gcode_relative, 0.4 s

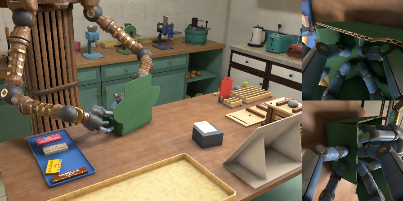R 657 -127 78, -2 90 -44, 70 33 63, 35, tips 0 -28 179, 25 -1 178, -3 27 178, -33 -2 181. L 657 -74 39, 2 -67 -74, -72 51 -48, 30, tips 0 28 179, 22 6 176, -3 -21 175, -28 0 179. Base. Camera 1764 -1064 807, -61 69 -39, 75 67 2

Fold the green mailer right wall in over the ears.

T1 G91 G1 X0.1 Y-1.4 Z-10.2 A0.0 B0.0 C0.0 S18.2
T1 M100 (index) 2.0 0.1 1.6
T1 M100 (middle) 1.6 0.8 0.8
T1 M100 (ring) 3.7 2.3 -2.3
T2 G91 G1 X0.2 Y3.0 Z-1.2 A2.9 B0.1 C0.1 S54.2
T2 M100 (index) 5.0 -5.9 1.5
T2 M100 (middle) 2.7 -5.7 2.1
